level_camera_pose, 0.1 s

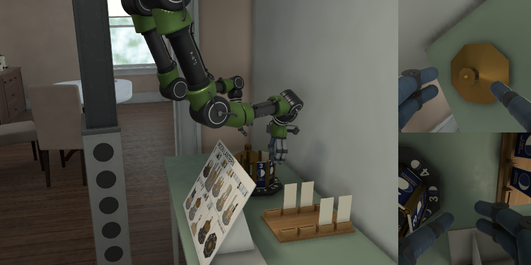R 285 505 1308, -9 98 -16, 24 -14 -96, 24, tips 0 -21 145, 12 20 147, -12 20 147. L 231 503 1737, 42 87 27, -37 43 -82, 59, tips 0 39 145, 12 -38 146, -12 -38 146. Base. Camera 682, -1 29 96, 100 2 0
R571626577491598484524486404024t500500500i500500500m500500500 L558626684542587527463543418059t500500500i500500500m500500500 B500500500

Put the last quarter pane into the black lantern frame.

R581628564497599483528484405024
